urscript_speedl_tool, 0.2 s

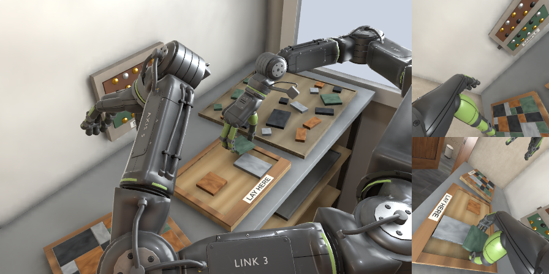R 59 633 758, -5 100 -5, -81 -7 -58, 54, tips 15 9 125, 24 78 125, 7 78 126, -10 42 56, -22 42 51. L -187 426 530, -29 95 -15, 79 15 -59, 96, tips 15 12 123, 21 -106 124, 4 -106 125, -13 -107 122, -28 -104 102. Base. Camera 701, -3 63 78, 100 5 0

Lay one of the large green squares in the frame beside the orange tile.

speedl(in_tool([0.141, 0.191, 0.016, -0.02, 0.00, -0.30]), a=5) # right
rq_move(150) # right
set_thumb([0.000, 0.000, 0.000]) # right
set_index([0.000, 0.000, 0.000]) # right
set_middle([0.000, 0.000, 0.000]) # right
set_ring([0.000, 0.000, 0.000]) # right
set_little([0.000, 0.000, 0.000]) # right
speedl(in_tool([0.000, 0.000, 0.000, 0.00, 0.00, 0.00]), a=5) # left
rq_move(0) # left
set_thumb([0.000, 0.000, 0.000]) # left
set_index([0.000, 0.000, 0.000]) # left
set_middle([0.000, 0.000, 0.000]) # left
set_ring([0.000, 0.000, 0.000]) # left
set_little([0.000, 0.000, 0.000]) # left
set_base([0.000, 0.000, 0.00])
